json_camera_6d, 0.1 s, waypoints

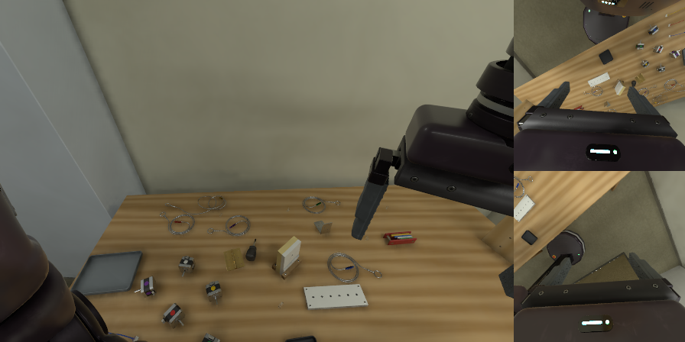R 596 206 61, 0 80 60, 88 28 -37, 110. L 160 72 195, 0 80 60, -88 -28 37, 110. Base. Head 28 37. Camera 1461, 0 -80 -60
{"right": {"position": [0.596, 0.206, 0.061], "rotation": [0.469, -0.533, 0.704, 0.883, 0.283, -0.374], "gripper": 0.110}, "left": {"position": [0.160, 0.072, 0.195], "rotation": [-0.469, 0.533, -0.704, -0.883, -0.283, 0.374], "gripper": 0.110}, "base": [0.000, 0.000, 0.000], "head": [0.488, 0.647]}

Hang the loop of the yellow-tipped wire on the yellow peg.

{"right": {"position": [0.595, 0.206, 0.061], "rotation": [0.469, -0.534, 0.703, 0.883, 0.283, -0.375], "gripper": 0.110}, "left": {"position": [0.159, 0.072, 0.195], "rotation": [-0.469, 0.534, -0.704, -0.883, -0.282, 0.374], "gripper": 0.110}, "base": [0.000, 0.000, 0.000], "head": [0.489, 0.647]}
